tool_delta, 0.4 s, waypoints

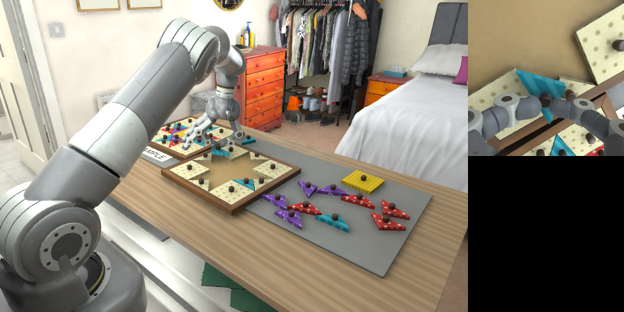R -57 463 1021, -15 99 -3, -96 -16 -23, 8, tips 0 -17 158, 30 114 165, 0 14 160, -30 114 165. Base. Camera 533, 0 44 90, 100 1 0

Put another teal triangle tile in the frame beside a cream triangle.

R500498503500500496496t500502499i500500500m500498499r500500500 B500500500
